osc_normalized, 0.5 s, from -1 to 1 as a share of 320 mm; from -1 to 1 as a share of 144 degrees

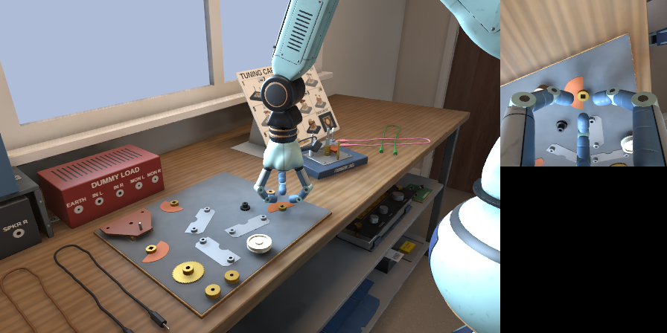R 386 87 836, -1 0 -100, -65 76 0, 32, tips 0 -24 133, 21 12 133, -21 12 133. Base. Camera -57 641 1234, 64 -65 -40, -72 -69 -3

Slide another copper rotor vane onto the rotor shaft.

[0.002, 0.002, -0.055, 0.000, 0.000, 0.000, 0.55, 0.000, 0.000, 0.000, 0.000, 0.000, 0.000, 0.000, 0.000, 0.000, 0.000, 0.000, 0.000]
